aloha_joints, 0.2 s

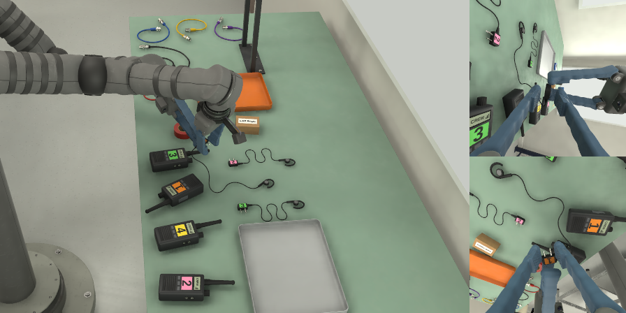R joints 67 -22 56 70 66 157 133, 637 -228 926, -3 31 -95, -80 -57 -16, 24. L joints 31 -3 -33 81 -135 55 21, 616 -194 925, 37 -89 -28, -5 -32 94, 26. Camera 403 -1321 1911, 20 71 -68, 97 -22 6
[0.548, -0.054, -0.568, 1.407, -2.363, 0.968, 0.370, 0.21, 1.172, -0.383, 0.980, 1.215, 1.157, 2.741, 2.318, 0.20]

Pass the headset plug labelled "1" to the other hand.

[0.553, -0.067, -0.571, 1.387, -2.366, 0.958, 0.369, 0.21, 1.173, -0.382, 0.981, 1.215, 1.156, 2.741, 2.317, 0.01]
